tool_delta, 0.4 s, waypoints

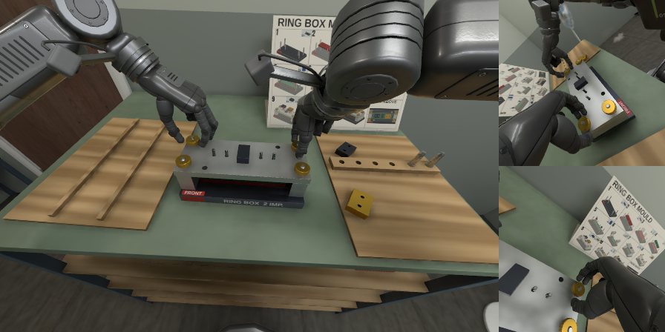R 110 239 289, 0 100 0, 16 0 99, 34, tips 15 23 124, 24 71 126, 7 72 125, -10 41 65, -22 39 59. L -118 240 304, 0 100 0, -100 0 7, 34, tips 15 -22 124, 23 -71 125, 6 -71 125, -10 -41 65, -21 -39 59. Base. Head -4 30. Camera 335, 2 73 69, 100 -2 0

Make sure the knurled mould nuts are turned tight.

R500500497500500482500t500500500i500500500m500500501r500499500l500500501 L500499499500500482499t500500500i500500501m500500500r500501501l500500500 B500500500 E501500
